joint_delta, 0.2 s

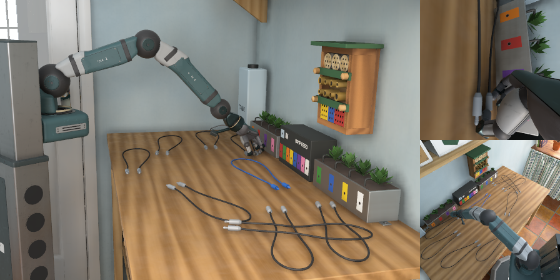R joints 33 62 75 -5 -47, 675 -409 0, 3 -54 -84, 100 6 0, 12, tips 17 28 106, 18 66 108, 6 43 74. Torso joints 649. Base. Camera -799 -1538 479, 71 67 -22, 69 -73 2

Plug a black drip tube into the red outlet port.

R500501500500500496t500502500i500495500m500500500
